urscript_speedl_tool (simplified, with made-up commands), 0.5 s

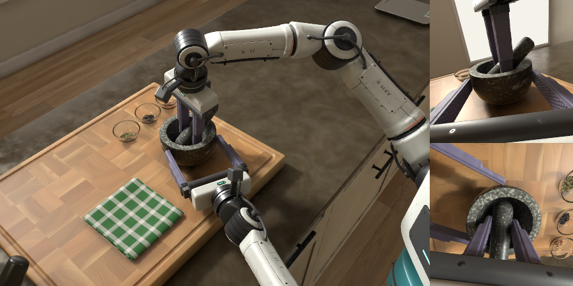R -61 691 745, -5 99 12, -67 -12 73, 39. L -49 703 704, -40 7 91, 91 0 41, 121. Camera 796, 0 70 72, 100 0 0

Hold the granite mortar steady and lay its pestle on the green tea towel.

right: speedl(in_tool([0.020, 0.008, -0.116, 0.06, 0.24, 0.05]), a=5)
right: rq_move(198)
left: speedl(in_tool([0.000, 0.000, 0.000, 0.00, 0.00, 0.00]), a=5)
left: rq_move(19)
